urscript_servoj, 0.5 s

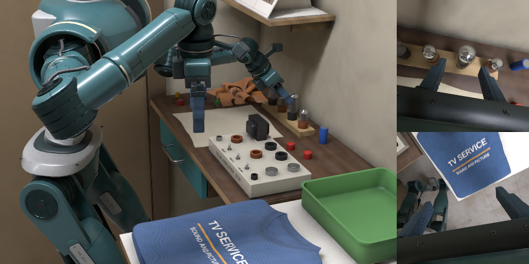R joints 103 76 -73 121 -70 113 -140, 330 -330 1119, 0 1 -100, 16 -99 -1, 110. L joints 21 46 -21 111 20 -85 52, 522 367 899, 58 27 -77, 42 -91 -1, 58. Torso joints 400. Base. Camera 457 -1409 1567, -10 91 -41, 99 11 -1
servoj([1.8045, 1.3346, -1.2768, 2.1135, -1.2288, 1.9714, -2.4453]) # right
rq_move(0) # right
servoj([0.3694, 0.7992, -0.3736, 1.9359, 0.3535, -1.4842, 0.9016]) # left
rq_move(121) # left
set_torso([0.400])
set_base([0.000, 0.000, 0.0000])

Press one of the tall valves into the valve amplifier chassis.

servoj([0.3728, 0.7864, -0.3841, 1.8993, 0.3412, -1.4552, 0.8952]) # left
